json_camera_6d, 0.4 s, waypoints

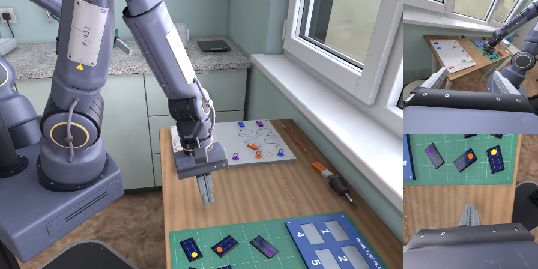R 13 146 694, 17 93 33, -96 23 -13, 1. L -277 -269 956, 72 62 -32, -51 16 -84, 110. Camera 500, 0 -86 -50
{"right": {"position": [0.013, 0.146, 0.694], "rotation": [0.198, 0.294, -0.935, -0.965, 0.226, -0.133], "gripper": 0.001}, "left": {"position": [-0.277, -0.269, 0.956], "rotation": [0.472, -0.769, -0.431, -0.511, 0.159, -0.845], "gripper": 0.110}}

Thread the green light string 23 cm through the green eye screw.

{"right": {"position": [0.033, 0.172, 0.647], "rotation": [0.206, 0.218, -0.954, -0.959, 0.241, -0.152], "gripper": 0.000}, "left": {"position": [-0.277, -0.269, 0.956], "rotation": [0.472, -0.769, -0.432, -0.512, 0.160, -0.844], "gripper": 0.110}}
